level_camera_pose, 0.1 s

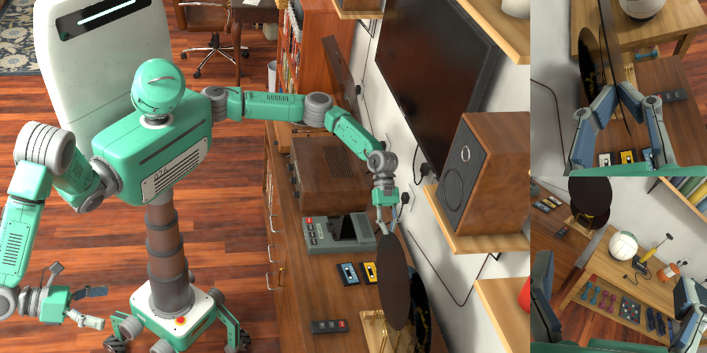R -321 1004 688, 96 26 12, 22 -37 -90, 116. L 424 1161 1090, 8 64 -76, -100 1 -10, 3. Base. Camera 1555, 2 66 75, 100 -4 0
R420751422596526512522463410116 L606790523508564424400501490003 B500500500

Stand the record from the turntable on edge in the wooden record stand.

L605791521508564423400501490000
